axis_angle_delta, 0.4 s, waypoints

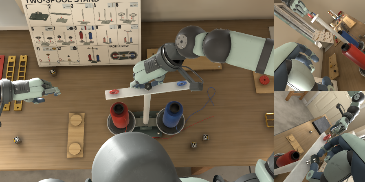R 375 3 1166, 0 0 -100, -16 99 0, 8, tips 14 23 91, 15 52 92, 6 37 59, -8 34 52. L 382 280 1072, 9 -41 -91, -19 89 -42, 23, tips 14 -14 91, 14 -64 91, 5 -36 62, -8 -34 55. Base. Camera 77 30 1935, 35 0 -94, -3 -100 -1

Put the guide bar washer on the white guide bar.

right position: 0.0 0.0 -0.2; gripper: 0.6; thumb: 0.0 0.1 -0.1; index: 0.0 -0.4 -0.1; middle: 0.0 0.0 -0.1; ring: 0.0 0.0 0.0
left position: 0.0 0.0 0.0; gripper: 2.4; thumb: 0.0 0.0 0.0; index: 0.0 0.0 0.0; middle: 0.0 0.0 0.0; ring: 0.0 0.0 0.0
base: 0.0 0.0 0.0
